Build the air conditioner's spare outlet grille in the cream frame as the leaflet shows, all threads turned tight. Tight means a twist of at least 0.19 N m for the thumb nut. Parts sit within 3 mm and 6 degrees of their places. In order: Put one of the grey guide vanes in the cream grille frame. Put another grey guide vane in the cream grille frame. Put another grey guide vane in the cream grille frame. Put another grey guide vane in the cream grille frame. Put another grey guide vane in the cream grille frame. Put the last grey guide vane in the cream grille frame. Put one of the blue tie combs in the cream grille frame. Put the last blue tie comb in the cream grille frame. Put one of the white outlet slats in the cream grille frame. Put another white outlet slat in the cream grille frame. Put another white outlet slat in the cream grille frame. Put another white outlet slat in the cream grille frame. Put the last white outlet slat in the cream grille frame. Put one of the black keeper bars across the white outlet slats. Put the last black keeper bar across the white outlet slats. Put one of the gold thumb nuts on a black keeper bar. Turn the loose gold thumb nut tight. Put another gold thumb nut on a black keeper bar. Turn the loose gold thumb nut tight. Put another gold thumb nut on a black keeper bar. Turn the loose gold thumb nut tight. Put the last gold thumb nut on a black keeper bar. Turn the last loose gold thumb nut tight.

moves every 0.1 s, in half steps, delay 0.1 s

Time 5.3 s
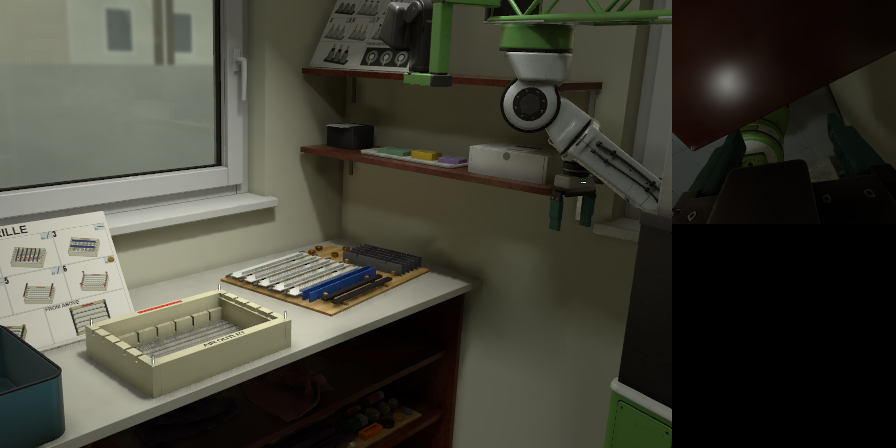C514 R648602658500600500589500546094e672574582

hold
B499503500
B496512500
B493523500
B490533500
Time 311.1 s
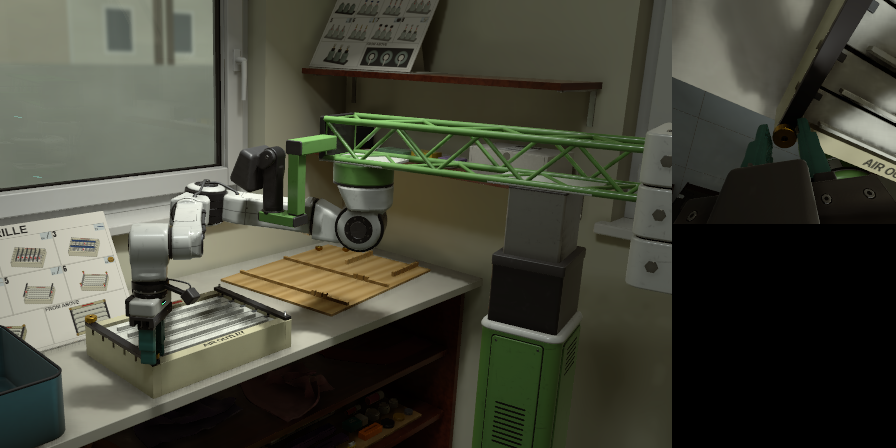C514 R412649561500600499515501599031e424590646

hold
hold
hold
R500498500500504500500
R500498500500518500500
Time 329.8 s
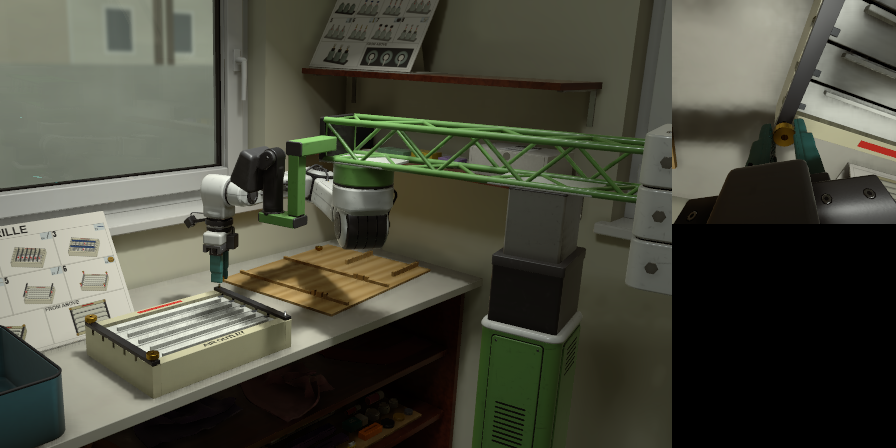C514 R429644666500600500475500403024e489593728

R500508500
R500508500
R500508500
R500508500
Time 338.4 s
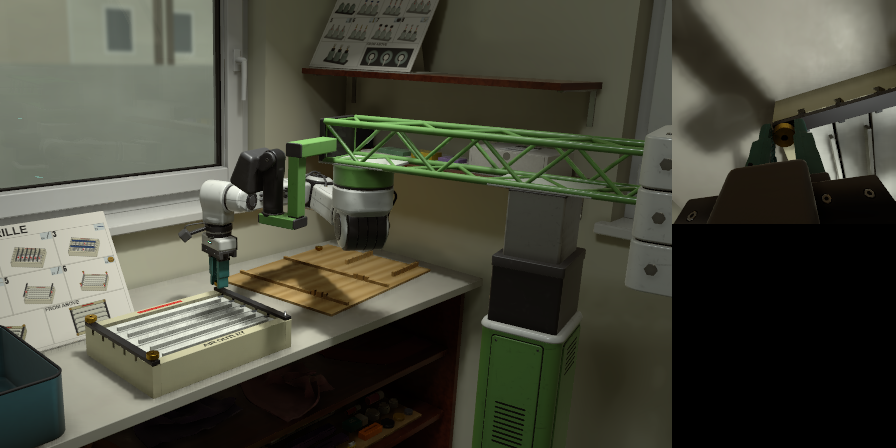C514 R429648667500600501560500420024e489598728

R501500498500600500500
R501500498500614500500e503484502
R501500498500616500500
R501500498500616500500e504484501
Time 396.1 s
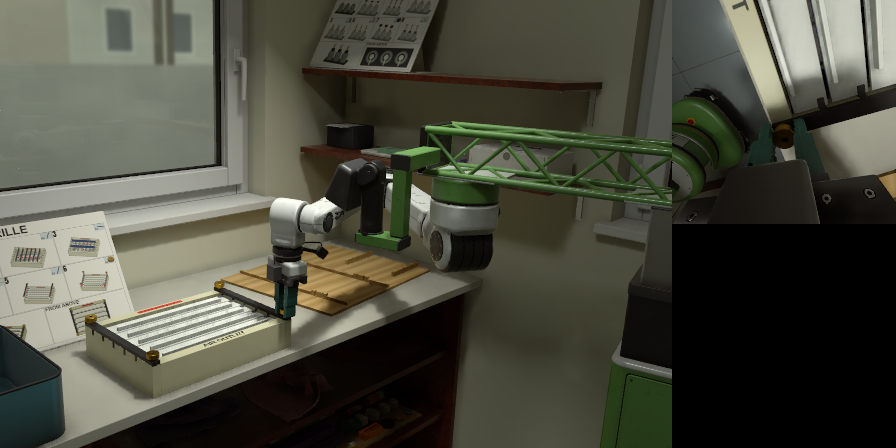C514 R474649622498600498448500585024e535585685

R501498498498616496500
R501498498497614498500e500486497
R501498498497614498500
R501500498497614498500
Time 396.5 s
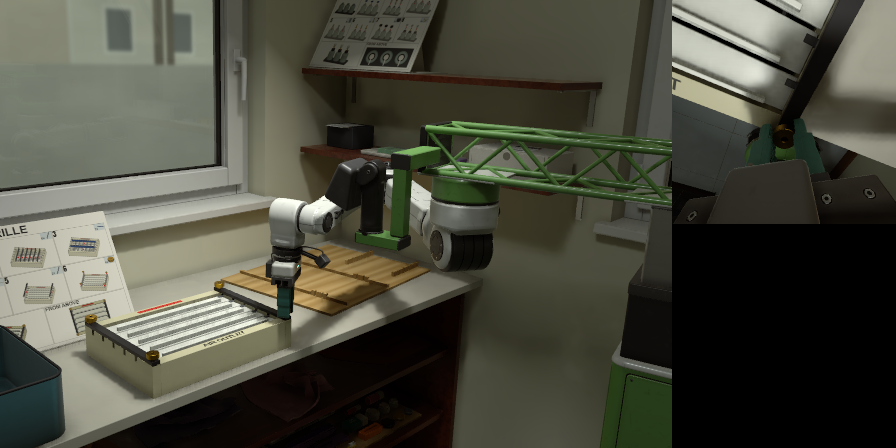C514 R474649622498600499528502596024e534582684

R501500498498616499500e501486498
R501500498497616500500
R501500498496614499500e502484497
R501500498497614498500
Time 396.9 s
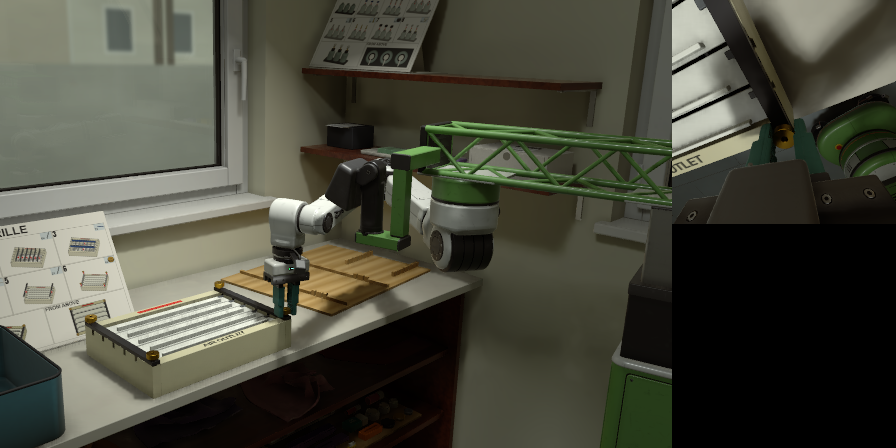C514 R474649622498600499590502543024e535579683

R501498498498586499500
R501498498500542500500
hold
hold
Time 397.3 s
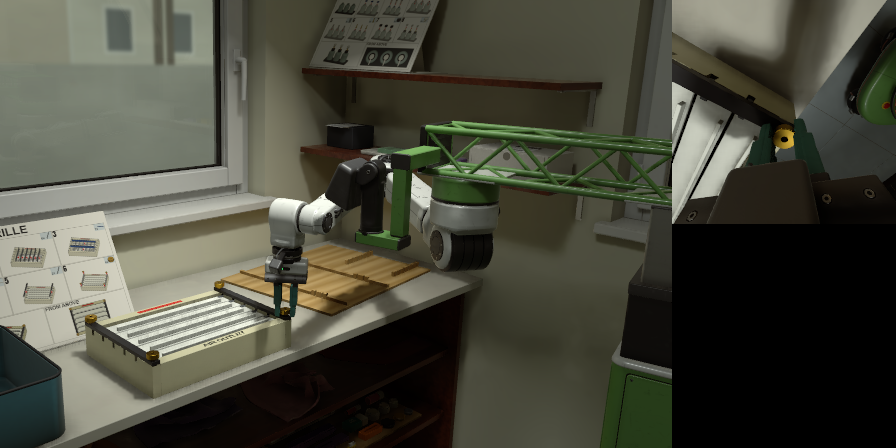C514 R474649622498600499600502495024e535577683

R501498498500498500510
R501498498500498500507
hold
hold
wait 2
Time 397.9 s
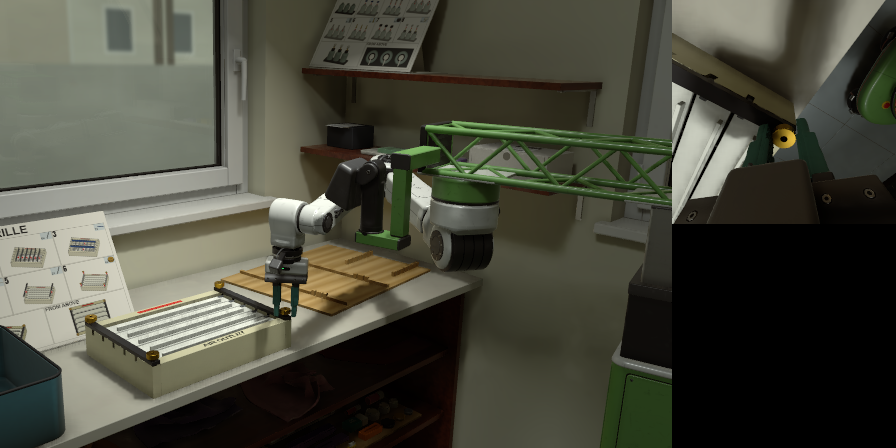C514 R474649622498600499600502495031e534577683

hold
R500500500500470500500e502500501
R500500500500426500500
R502500501502396501500
R500500500502386501500e502512504
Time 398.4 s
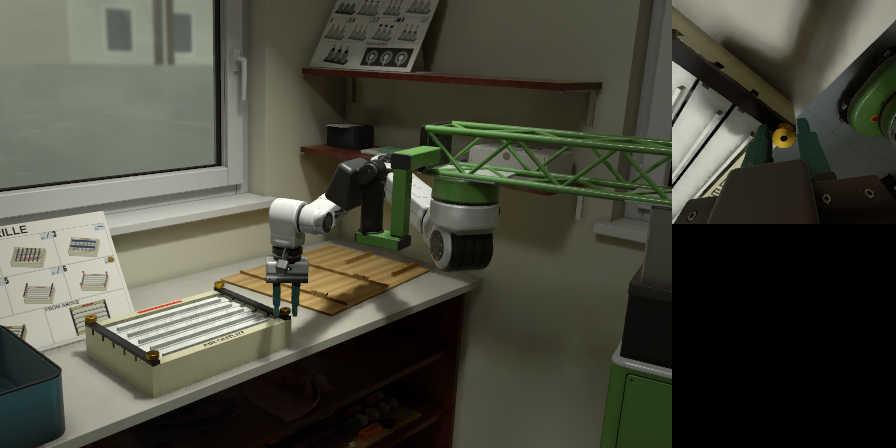C514 R474649622499600499598502520031e535577683

R500500500502386501500
R500498500502386501500
R500498500503386502500e502512504
R500500500502384504500
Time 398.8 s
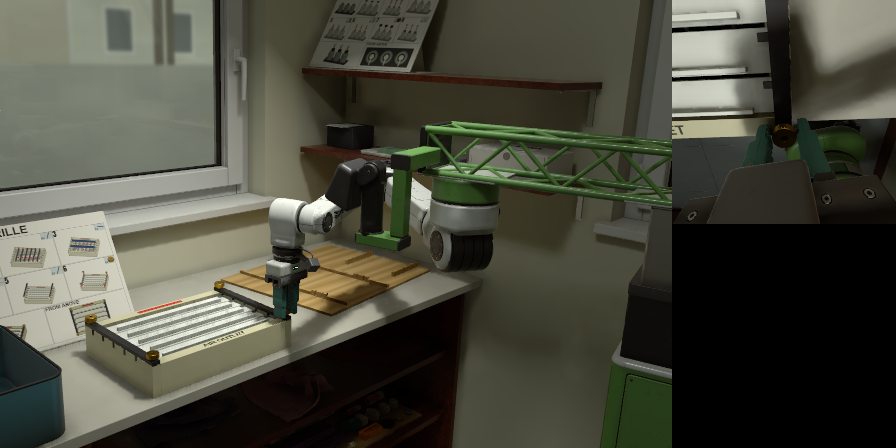C514 R474649622499600499552502586031e535581684

R500500500502384501500
R500500500502386501500e499512502
R500500497502386501500
R500500500503386502500
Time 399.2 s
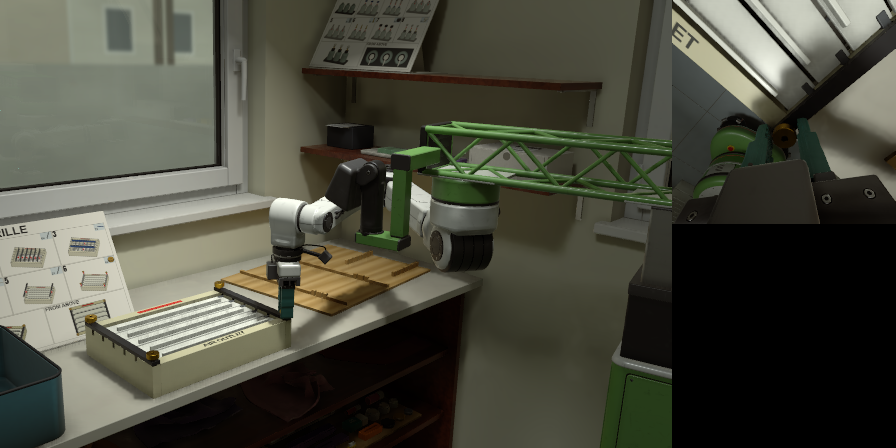C514 R474649622498600498481501598031e535584684

R500500500503384502500e500512503
R502498501502384501500
R500498500502386501500e500506500
R500500500503386502500
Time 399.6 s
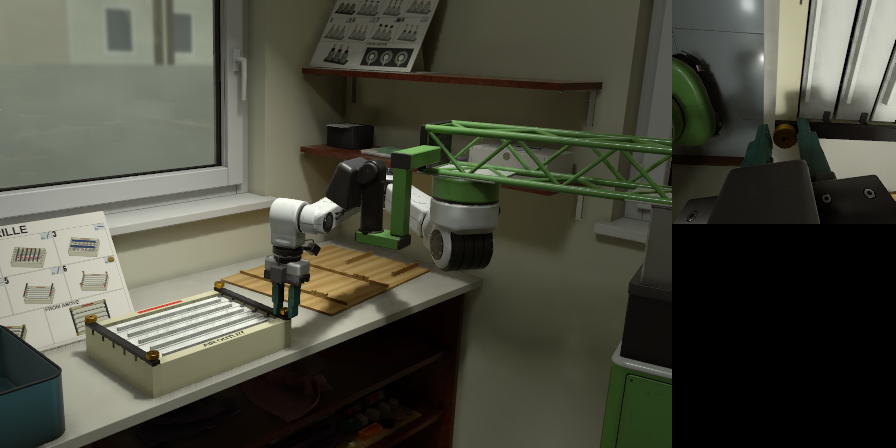C514 R474649622498600498409499542031e535586685

R501500498503384502500
R501498498502384501500e497512500
R500500500502386501500
R500500500503386502500e500504500
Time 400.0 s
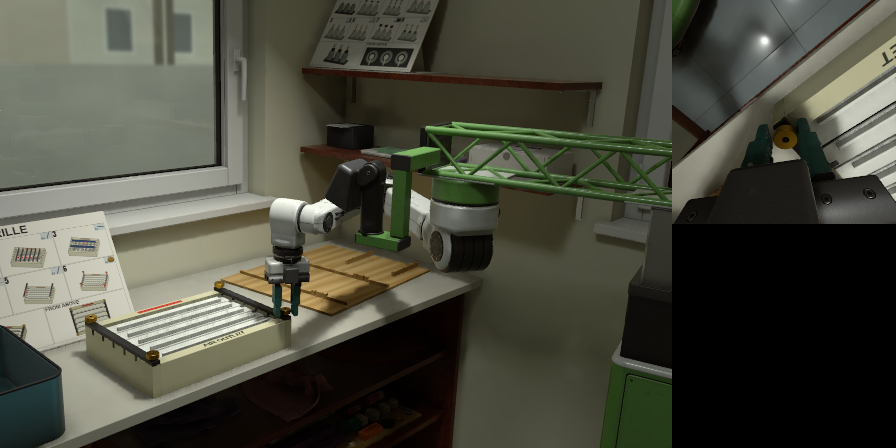C514 R474649622498600498404498471031e534589685

R500500500503386502500
R500498500502386501500
R500498500502386501500e499512502
R500500500502384501500
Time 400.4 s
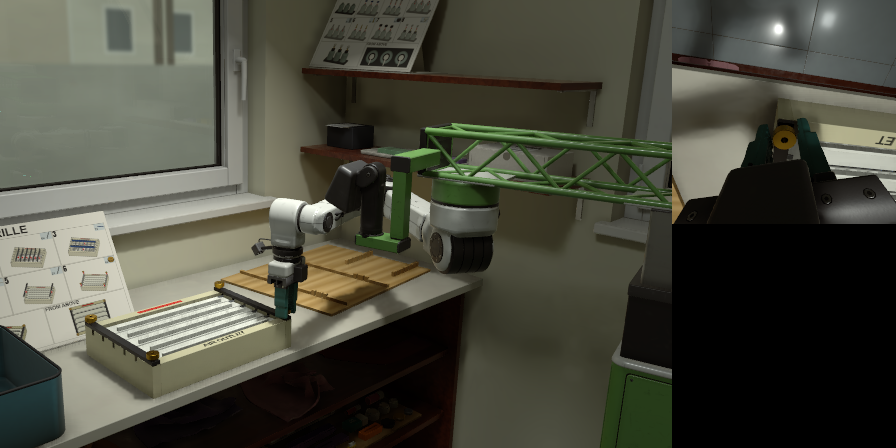C514 R474649622498600499466498406031e534591685

R500500500502384501500e500504500
R500502500502386501500
R500498500500414503489
R500498500500458503500
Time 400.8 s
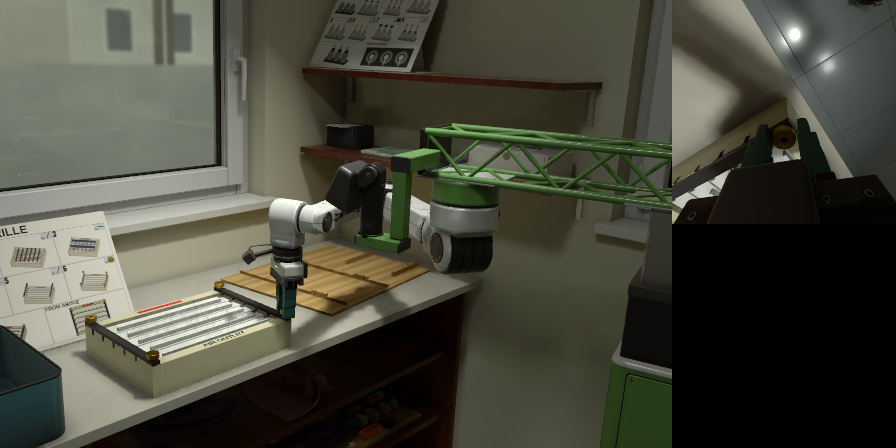C514 R474649622499600499547499412031e534593685

hold
hold
R501500498
R501500498498530499500
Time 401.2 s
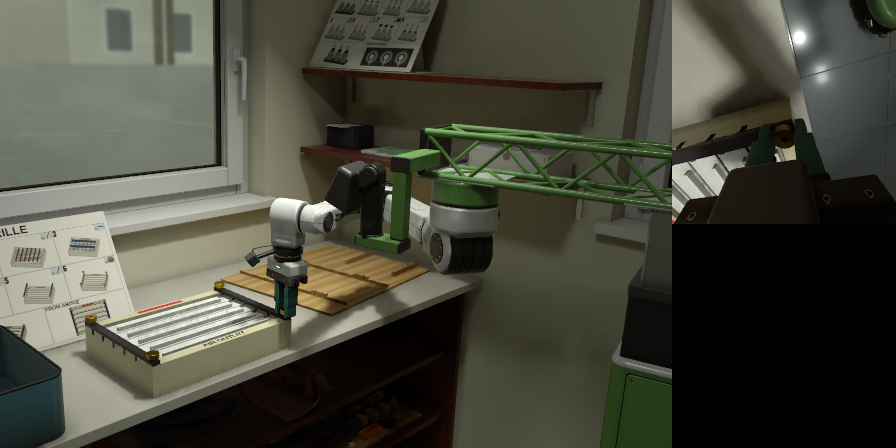C514 R474649622498600499563500422024e534594685

R501500498498574499500e498488499
R501500498497606498500
R501500498497614498500e500488500
R501500498497616498500
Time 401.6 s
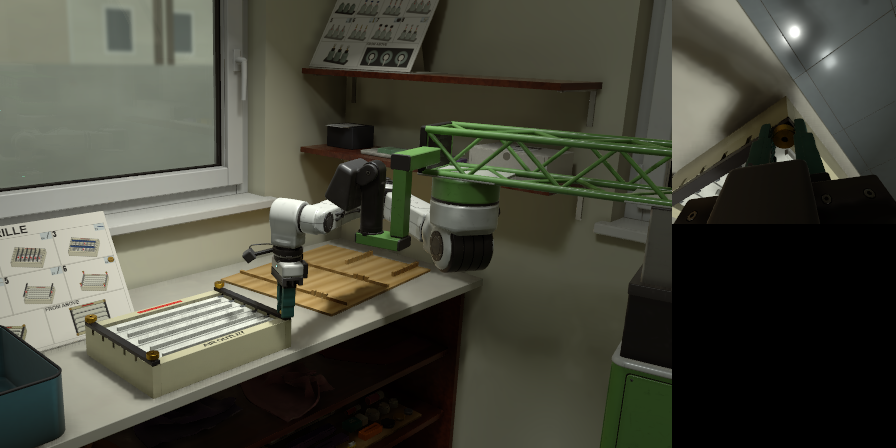C514 R474649622498600499523499403024e534592685

R501500498497614498500e500484497
R501500498497614498500
R501500498497616498500
R501500498497616498500
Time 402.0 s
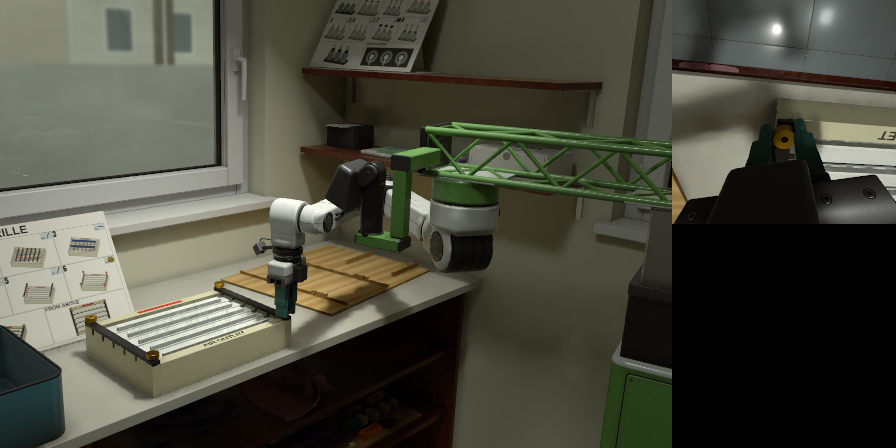C514 R474649622498600498443498418024e535590685

R501500498497614498500e500490500
R500500500497614498500
R500500500498616499500e501482498
R502500501498616499500
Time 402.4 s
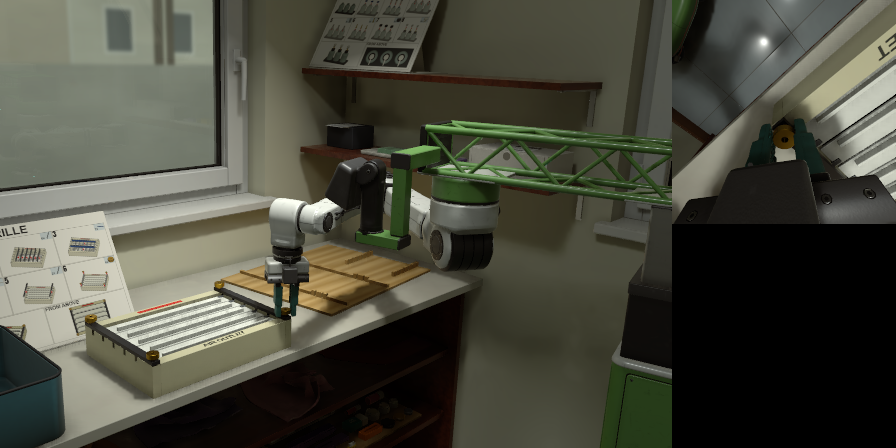C514 R474649622498600498401498487024e534588685

R503500500497614498500
R503500500497614498500
R503500500498616496500e498486499
R503500500498616496500
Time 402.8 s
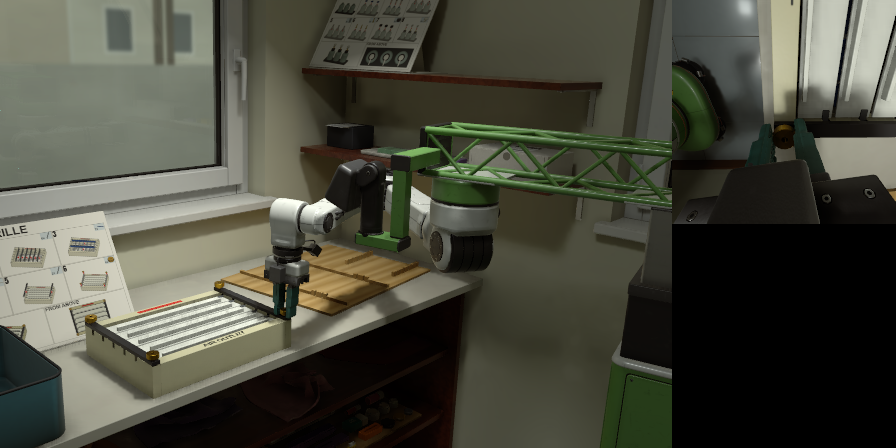C514 R474649622497600498424499565024e535586685

R503500500497614498500e500484497
R503500500497614498500
R503500500497616498500e501482496
R501500498497616498500
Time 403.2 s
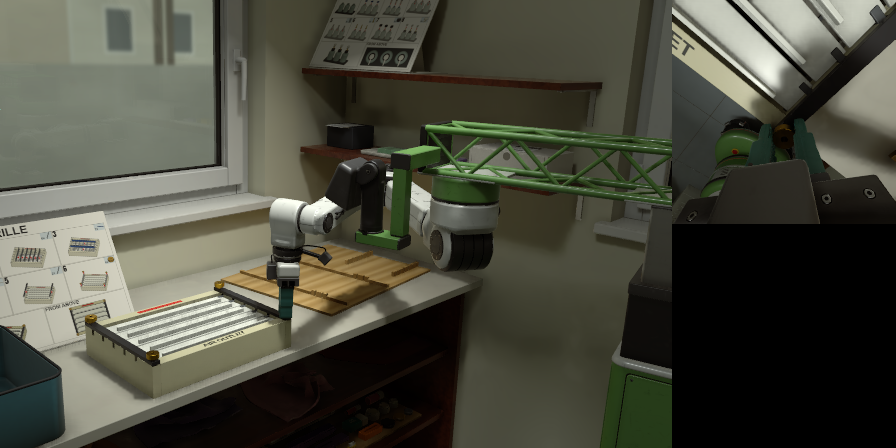C514 R474649622498600499497501600024e535583684

R500500500497614498500
R500500500498614499500
R500500500498616499500e500484497
R500500500498616499500
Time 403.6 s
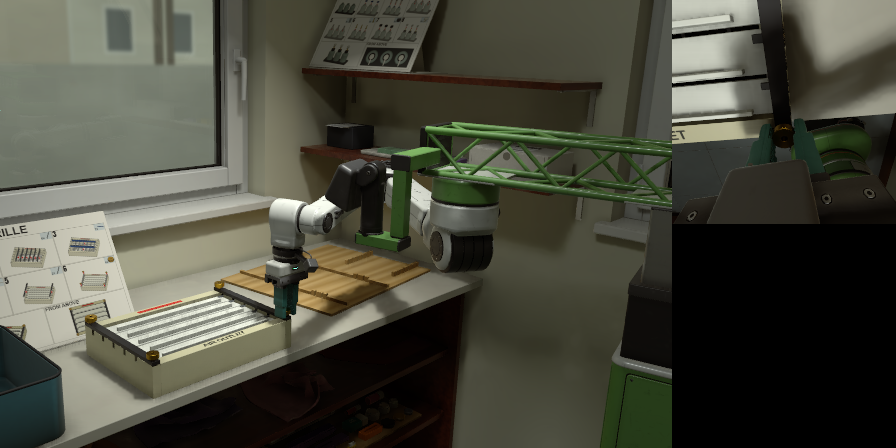C514 R474649622498600499564502577024e535580684

R500500500497614498500e501484498
R500500500497586500500
R502500501500542500500
hold
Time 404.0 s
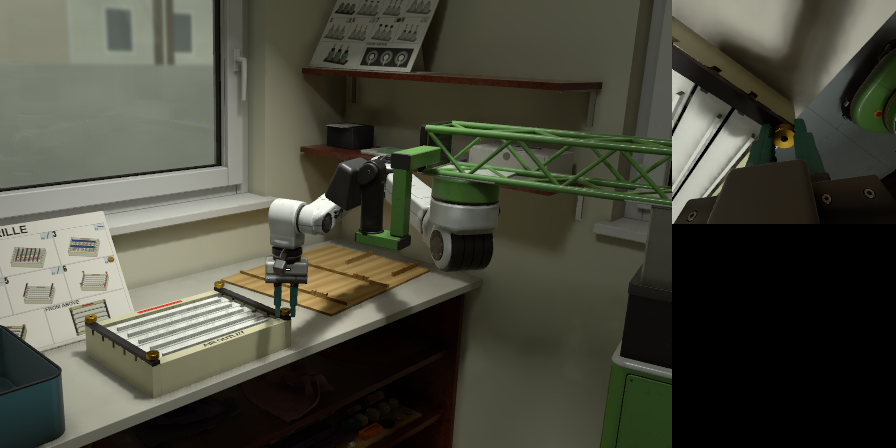C514 R474649622498600499600502500024e534577683

hold
R503500500500500500510
R503500500500500500507
hold
hold
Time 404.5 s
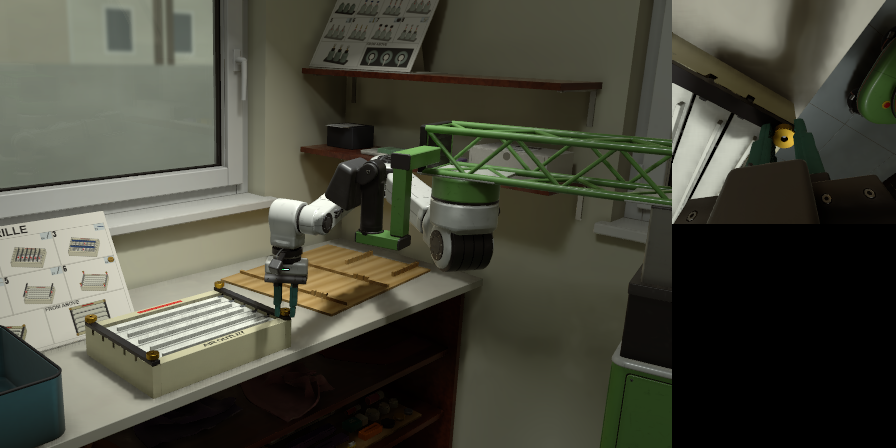C514 R474649622498600499600502495024e534577683

hold
R500500500
R500500500500488500500
R500500500500448500500
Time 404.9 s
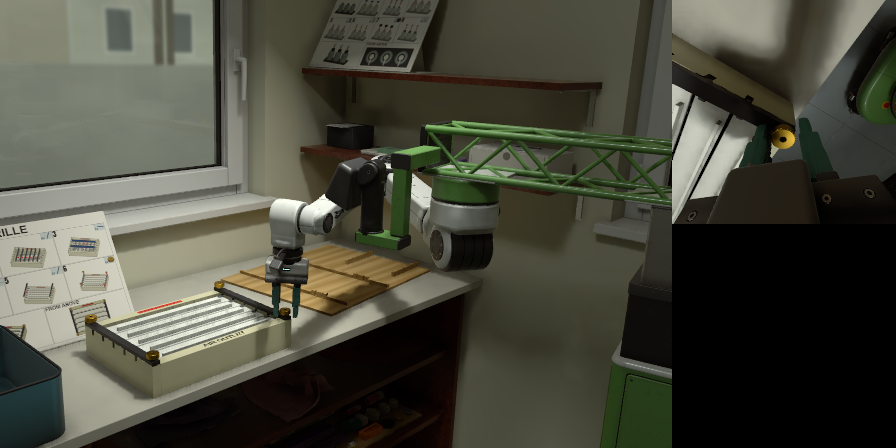C514 R474649622498600499600502496034e535577683

R500500500502408501500e500512503
R498500499500390503500
R498500499500386503500e500514503
R500498500502384501500
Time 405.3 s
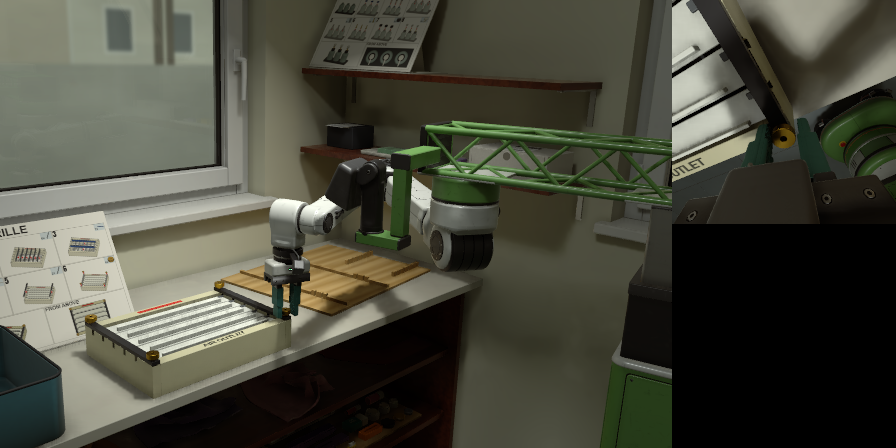C514 R474649622498600498582503557031e535579684

R500498500503384502500
R500500500503386502500e500508500
R500500500502386501500
R500500500502384501500
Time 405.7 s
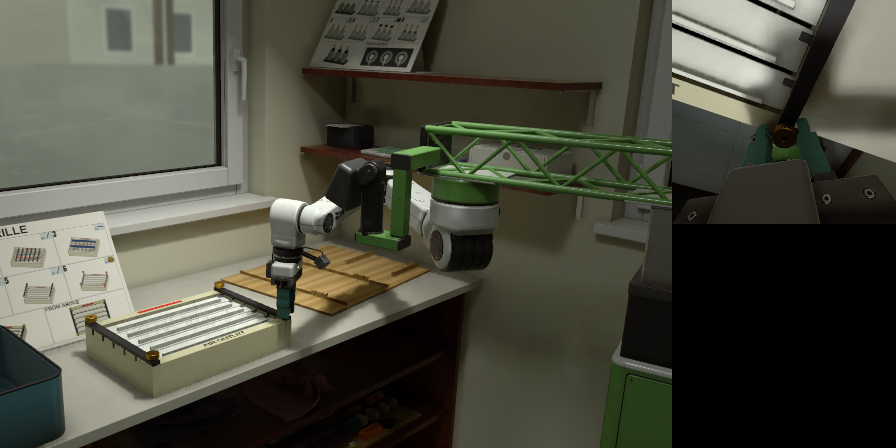C514 R474649622498600499513502599031e535582684

R500500500502384501500e499512502
R501500498503386502500
R500500500503386502500
R500500500502384501500e499512502
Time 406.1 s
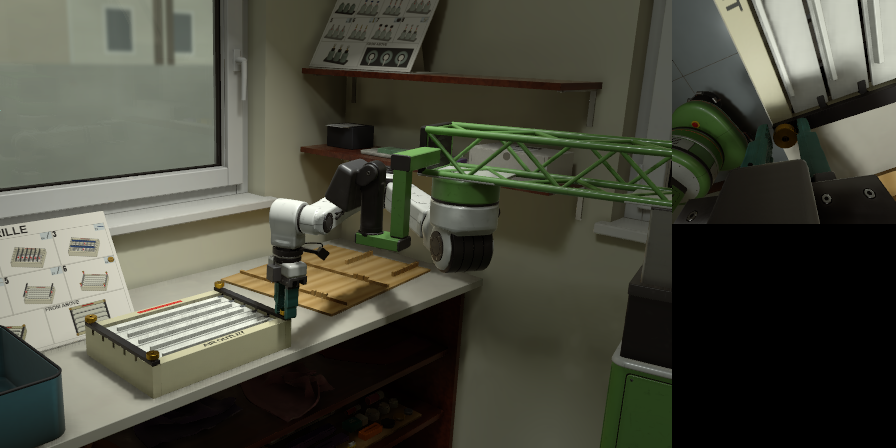C514 R474649622498600499435500576031e535585684

R500500500502384501500
R500500500502386501500
R501500498502386501500e499510502
R498500499503386502500
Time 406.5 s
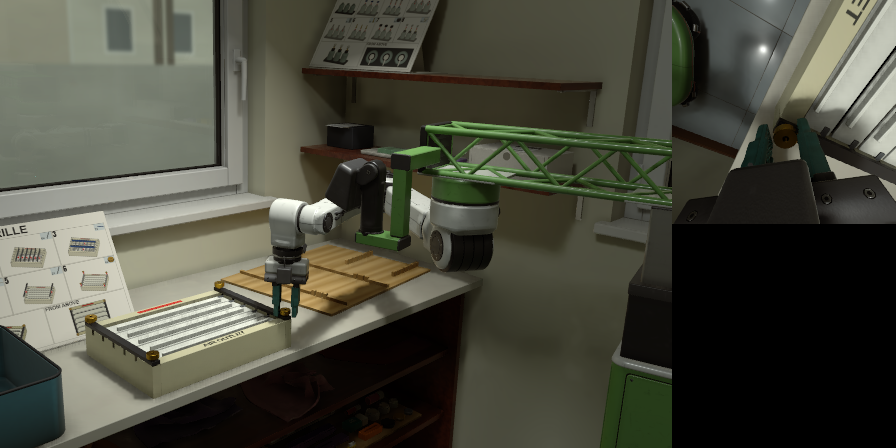C514 R474649622499600498400499503031e535588685

R498500499502384504500
R500500500502384501500e502506501
R502498501502386501500
R500498500502386501500
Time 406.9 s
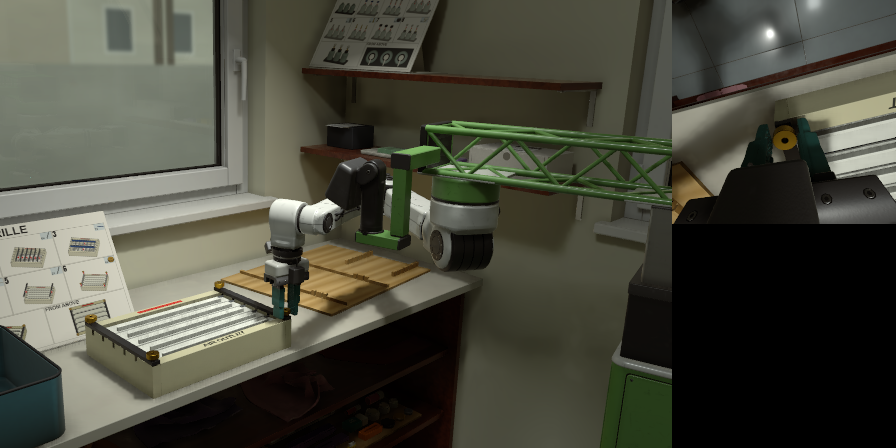C514 R474650622499600498431498427031e534590685

R500500500503386502500e499512502
R501500498503384502500
R500500500502384501500
R500502500502386501500e500510500
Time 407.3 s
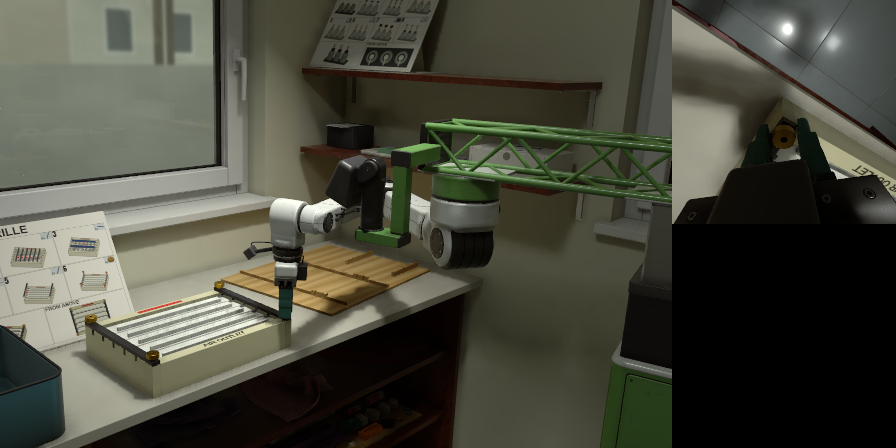C514 R474649622498600499508499400031e534592685

R500500500502396501500
R500500500502436501500
R498500499500476500500
hold
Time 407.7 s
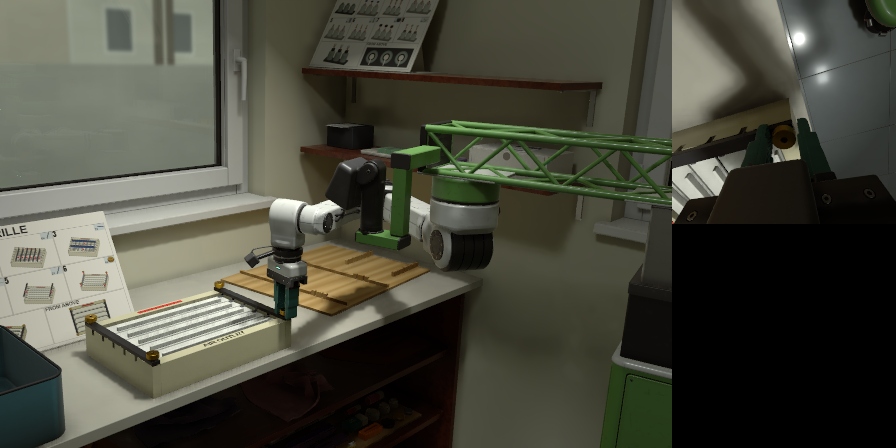C514 R474649622498600499562500422031e534594685

R500500500499500502483
hold
hold
hold
